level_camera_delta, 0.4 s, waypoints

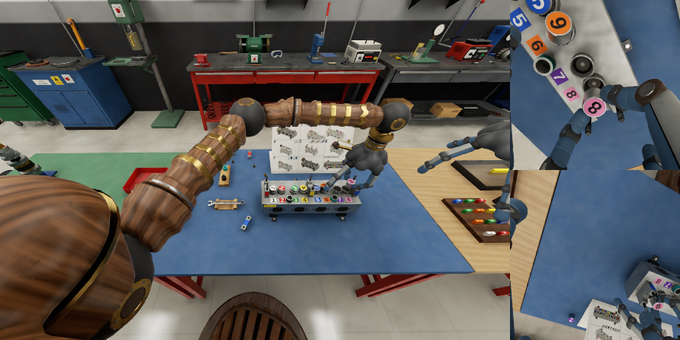R 637 389 340, 0 100 0, -94 0 35, 195, tips 0 -110 179, 146 0 157, 0 109 179, -146 0 157. L 390 530 448, 0 100 0, -30 0 95, 25, tips 0 22 179, 116 0 177, 0 -22 178, -115 0 177. Base. Head 20 46. Camera 692, 0 72 69, 100 0 0

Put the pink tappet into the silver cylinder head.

R500500500500500500500t500500500i500500500r500500500 L498504500500500500486t500495497i501500499m500509496r500500500 B500500500
